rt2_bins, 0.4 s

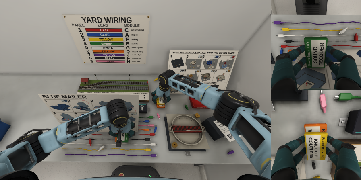R 546 -155 832, 1 0 -100, -2 100 0, 44, tips 19 -30 131, 19 30 131, -19 30 131, -19 -30 131. L 309 65 914, 0 0 -100, 0 100 0, 49, tips 19 32 131, 19 -33 131, -19 -33 131, -19 33 131. Base. Head 1 53. Camera 128 1 1503, 60 1 -80, 2 -100 0

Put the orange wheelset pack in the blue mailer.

0 125 128 167 128 128 128 228 128 128 128 128 128 128 128 128 128 128 128 128 128 128 128 128 128 128 177 128 128 128 128 128 128 128 128 128 128 128 128 128 128 128 128 128
